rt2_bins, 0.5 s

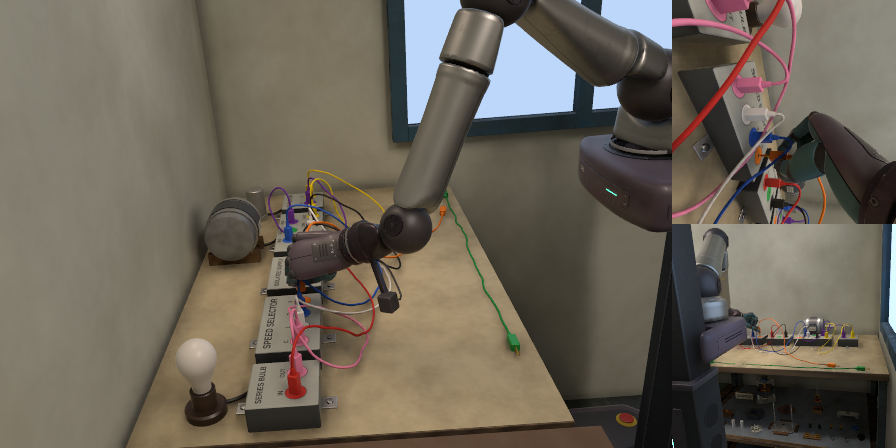R 668 74 84, 29 -68 -68, 96 23 18, 2, tips 13 34 125, 16 57 126, 7 45 62, -10 43 56, -22 42 51. Base. Camera 600 985 580, 0 -92 -40, -100 3 -8

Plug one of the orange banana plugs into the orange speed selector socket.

0 127 128 127 128 128 128 255 128 128 128 128 128 128 128 128 128 128 128 128 128 128 128 128 128 128
